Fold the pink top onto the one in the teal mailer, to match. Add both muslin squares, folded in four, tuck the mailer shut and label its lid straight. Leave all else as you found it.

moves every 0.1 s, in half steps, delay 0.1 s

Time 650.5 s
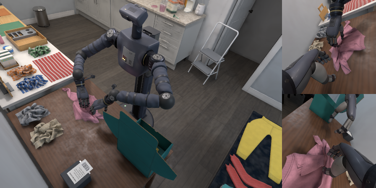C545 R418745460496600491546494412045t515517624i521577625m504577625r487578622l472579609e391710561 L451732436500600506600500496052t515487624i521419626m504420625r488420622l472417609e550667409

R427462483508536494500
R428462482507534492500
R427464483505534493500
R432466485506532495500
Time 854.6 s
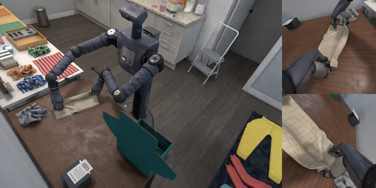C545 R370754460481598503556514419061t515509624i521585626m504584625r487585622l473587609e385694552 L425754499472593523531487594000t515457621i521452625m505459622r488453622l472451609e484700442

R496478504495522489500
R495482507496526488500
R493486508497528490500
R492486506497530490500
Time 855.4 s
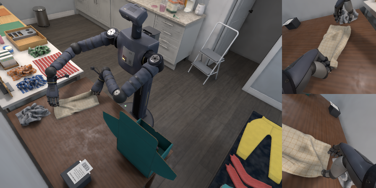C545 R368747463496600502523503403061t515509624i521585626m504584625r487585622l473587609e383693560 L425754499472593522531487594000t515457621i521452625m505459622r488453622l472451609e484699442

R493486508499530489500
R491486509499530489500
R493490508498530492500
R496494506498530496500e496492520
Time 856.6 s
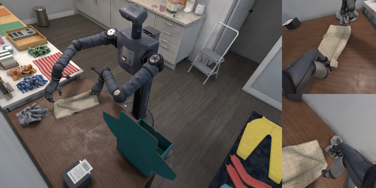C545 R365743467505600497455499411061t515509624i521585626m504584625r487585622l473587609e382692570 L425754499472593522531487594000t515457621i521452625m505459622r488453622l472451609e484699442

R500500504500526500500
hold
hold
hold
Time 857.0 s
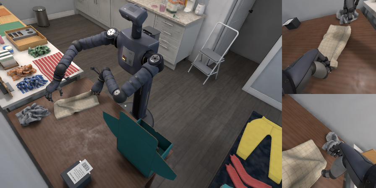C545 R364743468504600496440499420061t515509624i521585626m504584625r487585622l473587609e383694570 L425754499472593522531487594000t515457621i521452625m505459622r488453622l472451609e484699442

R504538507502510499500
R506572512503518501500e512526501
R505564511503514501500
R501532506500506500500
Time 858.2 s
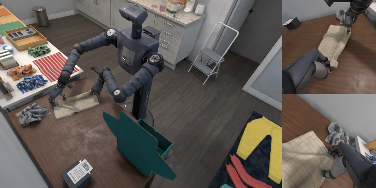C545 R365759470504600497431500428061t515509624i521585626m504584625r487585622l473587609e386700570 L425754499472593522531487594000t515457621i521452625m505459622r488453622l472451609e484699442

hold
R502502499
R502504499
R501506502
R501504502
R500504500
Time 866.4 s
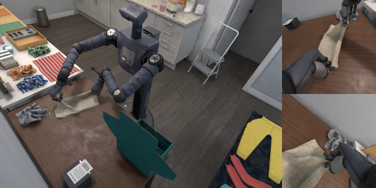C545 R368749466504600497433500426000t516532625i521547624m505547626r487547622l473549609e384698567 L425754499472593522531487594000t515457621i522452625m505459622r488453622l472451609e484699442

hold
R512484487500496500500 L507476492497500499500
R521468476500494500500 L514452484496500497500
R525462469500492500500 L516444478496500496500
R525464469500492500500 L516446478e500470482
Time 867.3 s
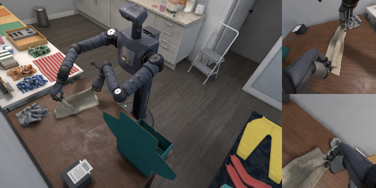C545 R376737456505600497440500420000t516532625i521547625m505547626r487547622l473549609e384694557 L431736492476595518530490595000t515457621i522452625m505459622r488453622l472451609e486689435

R537476450 L538460447498500496500e532448452
R539478449 L540460446496500496500e529426452
R536478452 L539460449496500496500e531412455
R537482454501500502500 L538466452e541418457
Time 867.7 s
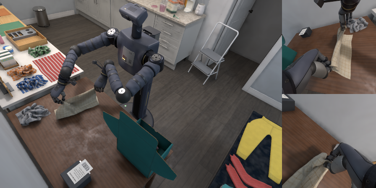C545 R384732445505600497440500420000t516532625i521547625m505547626r487547622l473549609e386693545 L439727481478596516530491595000t515457621i522452625m505459622r488453622l472451609e493675424

R536494452502498504500 L540488446498500496500e554446460
R539512449504494504500 L545514442
R536522448505492506500 L545526442
R537524450505492506500 L545530442
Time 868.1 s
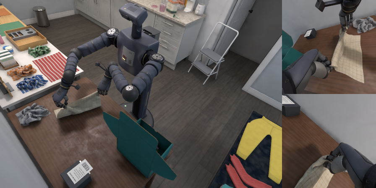C545 R392732435502600499442501419000t517532625i521547625m505547626r487547622l473549609e391693533 L448726469480597515530491595000t515457621i522452625m505459622r488453622l472451609e507669416

R538522452504492504500e529496447 L545528442
R536524452504492504500e532494448 L544528444
R536528455504492507500 L540534451501500502500
R532532457505492506500 L536542455504500503500
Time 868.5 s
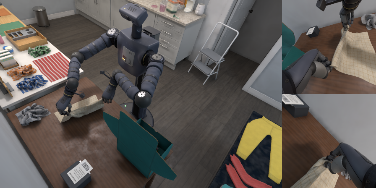C545 R400738424499600504447502415000t517532625i521547625m505547626r487547622l473549609e399692522 L457732456480597515530491595000t515457621i522452625m505459622r488453622l472451609e525671410

R531534460504492504500 L534544456504500503500
R529534461504492504500 L532544457502500504500
R529534461505492506500 L533544459502500504500
R530532462505494506500e545490457 L531542460502500504500
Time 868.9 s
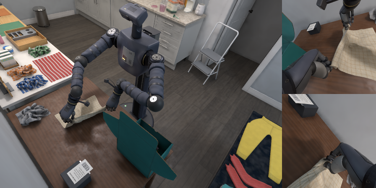C545 R406745415494600508452504412000t517532625i521547625m505547626r487547622l473549609e408693512 L464742447478596517530490595000t515457621i522452625m505459622r488453622l472451609e542674409

R525526474504496504500e534486465 L525534469503500505500
R517520485503498505500e524490477 L518528482504500504500
R512520492503500505500 L511524490504500503500
R511518490503500505500 L512524492502500504500
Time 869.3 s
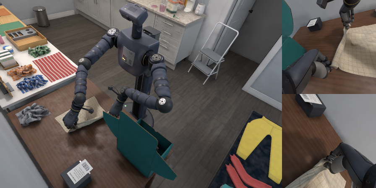C545 R411751410490599511454505411000t517532625i521547625m505547626r487547622l473549609e415691506 L469749441475595520530488595000t515457621i522452625m505459622r488453622l472451609e551676410

R512518489504500504500 L512524489502500504500
R513518491504500504500 L512524489502500504500
R509512495 L508514494
L502504499
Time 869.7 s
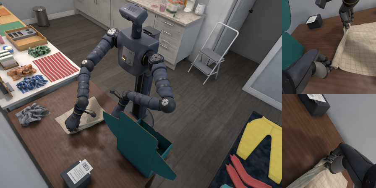C545 R413754408487598514454506411000t517532625i521547625m505547626r487547622l473549609e420691503 L471754439473594521531488594000t515457621i522452625m505459622r488453622l472451609e555678411

R498500501
hold
hold
Rt504542478i497479488m500489493r500501500l499501500 Lt504472485i496522488m500504497r500499500l500499500
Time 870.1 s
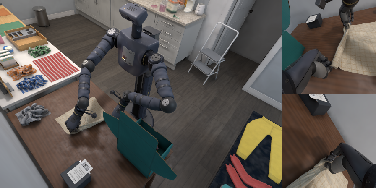C545 R413755408487598514454506412000t517532625i521547625m505547626r487547622l473549609e421692502 L472755439473594521531488594000t515457621i522452625m505459622r488453622l472451609e556678411

Rt501526490i499495497m499503498r499512502l496511502 Lt502488494i499504498m499491502r499490501l498491502
Rt499497499i500520502m499524501r498527501l497523502 Lt500515503i501481502m499470504r498473502l497476502
Rt498478500i500534501m499534500r500535500l500530501 Lt499533504i499469501m499459505r500471501l500469500
Rt498471501m500530499r501523498 Lt499535504i500468500m500470503r501474499
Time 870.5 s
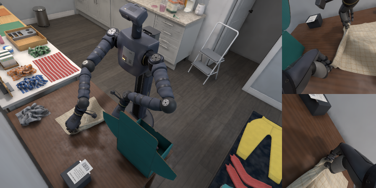C545 R413755408487598514454506412009t516536623i521557626m504561626r486565624l469565612e421692502 L472755439473594521531488594003t516460622i522442626m504441625r486436624l470435612e556678411

Rt499479501i500520499m500516499r502512498 Lt500522501i499481499m500484499r501487498l502487498
Rt500493500i500506499m500504500l502507498 Ll501494499
Lt500502500r500498499
hold
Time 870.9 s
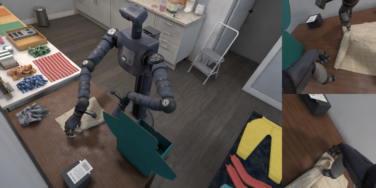C545 R413755408487598514454506411058t515510625i521583626m504583625r488583622l472583610e421692502 L472755439473594521531488594057t515489624i522417626m504418626r487417622l472416610e556678411

hold
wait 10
R500496500499500498500 L500496500
R501482502496500496500 L502484499496504497500
R501470502491500491500e466486513 L501474497492510493500
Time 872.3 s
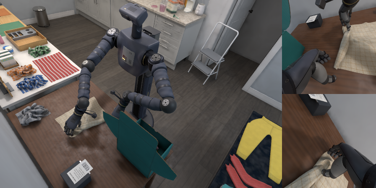C545 R414754408488598513454506411058t515510625i521583625m504583625r488583622l472586609e419691503 L472754439473594521531488594058t515490625i521417626m504417625r487416621l472415609e556677411

R501468502490500489500e462478514 L501470497489512492500
R499468507490498489500 L498470496488514490500
R492464524493496490500 L495468491488520490500
R480460541493494490500 L491464487486528489500e497464495
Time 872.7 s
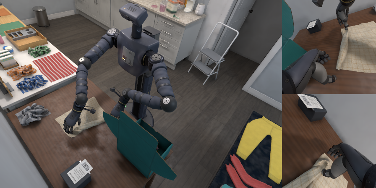C545 R414748409494600507455503411058t515510625i521583625m504583625r488583622l472586609e413689506 L472749438480597516538492592058t515490625i521417626m504417625r487416621l472415609e555674411

R475458548493492490500 L490464485486530489500
R475458548493492490500 L488464486486530489500
R479458547493492490500 L492466484485530488500
R482466540493494490500 L493470486487526488500
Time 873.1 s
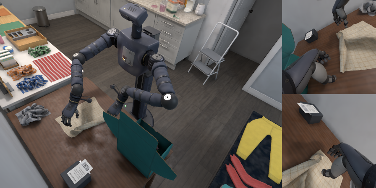C545 R409738419501600500460501408058t515510625i521583625m504583625r488583622l472586609e397688522 L470740434492599508559498581058t515490625i521417626m504417625r487416621l472415609e555665410

R489482523 L496484493493516495500
R496496506501498497500
hold
hold
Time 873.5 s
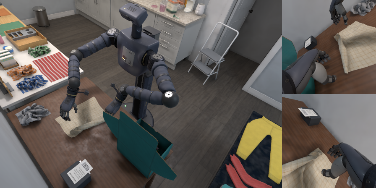C545 R407735423505600498462500407058t515510625i521583625m504583625r488583622l472586609e394688526 L470737433496600504567500574058t515490625i521417626m504417625r487416621l472415609e555664410

hold
hold
R498500501
hold
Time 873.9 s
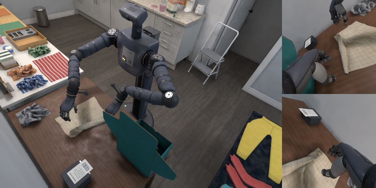C545 R407735423505600498463500407058t515510625i521583625m504583625r488583622l472586609e394687525 L470737432496600504567500574058t515490625i521417626m504417625r487416621l472415609e555664410

hold
R484504508500504500500 L475502526
R468508516500508500500 L451504554500502500500e407502489
R459512521500510500500 L438506567499504498500
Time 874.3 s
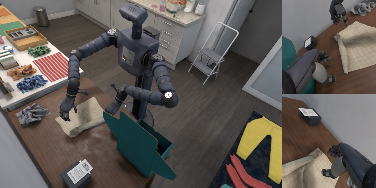C545 R406735424505600498461500408058t515510625i521583625m504583625r488583622l472586609e393688527 L467737436495600504567500574058t515490625i521417626m504417625r487416621l472415609e546664409

R459512521500510500500 L437504566499504498500
R463510519498510501500 L441504566500504500500
R464510518498510501500 L445506564500504500500
R467512519500508500500 L445506564500504500500e402514523
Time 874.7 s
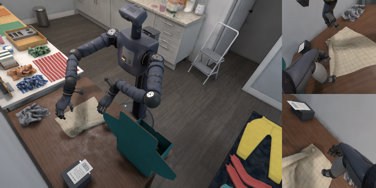C545 R397738428505600497454499411058t515510625i521583625m504583625r488583622l472586609e391690532 L453739450497600504569500572058t515490625i521417626m504417625r487416621l472415609e523668410

R463514519500508500500 L443506565500504500500e408512526
R464518518501510502500 L439514565e408522535
R466522517501512502500 L439522565500502500500e412528540
R470524515500512500500 L440524564e419528543
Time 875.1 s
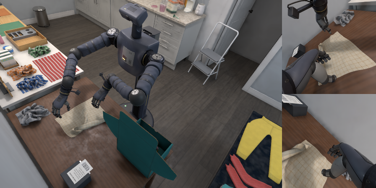C545 R390740432504600497449499414058t515510625i521583625m504583625r488583622l472586609e389690535 L442740463497600504571499571058t515490625i521417626m504417625r487416621l472415609e508671415

R470526515500510500500 L440524564501502502500e424528549
R468524516500510500500 L440524564e429526554
R470522515500510500500 L445522559
R482514509 L465514538498502501500
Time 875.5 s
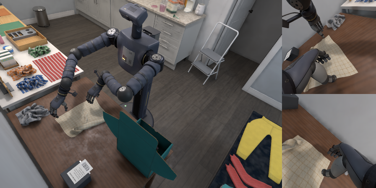C545 R382746435504600497441500419058t515510625i521583625m504583625r488583622l472586609e389692538 L428746478497600504571499570058t515490625i521417626m504417625r487416621l472415609e487678429

R495506503
L502500499
hold
hold
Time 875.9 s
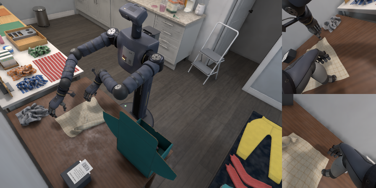C545 R380748436504600497440500420058t515510625i521583625m504583625r488583622l472586609e389693538 L425748481497600503572500570058t515490625i521417626m504417625r487416621l472415609e486679431

hold
R499512503500502500500 L494514505
R499524503500504500500 L489526510502498499500
R501532502500506500500 L488532513
